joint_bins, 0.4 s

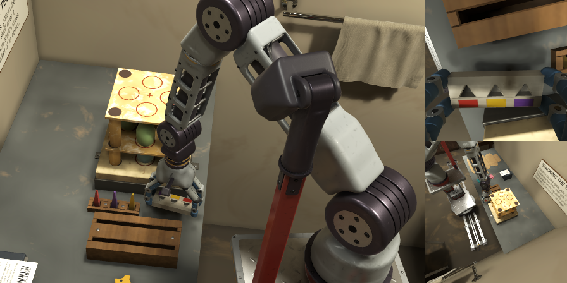R joints -44 51 119 -1 10 -26, 560 318 814, 0 0 -100, 34 94 0, 99, tips 18 -58 147, 18 57 147, -18 57 147, -18 -58 147. Torso joints 511. Base. Camera -454 435 2054, 70 -13 -70, -10 -99 9

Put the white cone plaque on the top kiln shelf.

128 84 137 129 163 127 170 128 128 128 128 128 128 128 128 128 128 128 128 128 128 128 128
